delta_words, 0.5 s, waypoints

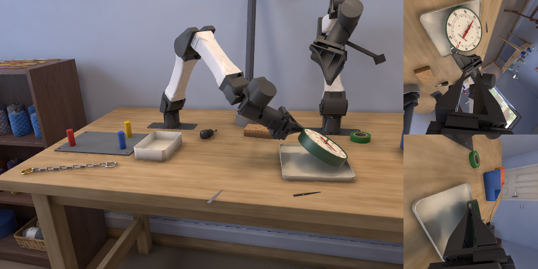R 276 346 932, 88 48 -4, 48 -88 -7, 6. L 355 204 931, -57 73 -38, -33 -63 -71, 24. Camera 429, -2 35 94, 100 6 0

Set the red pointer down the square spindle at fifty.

R left 21 down 36 away 5 tipnear 1 open 15 L right 0
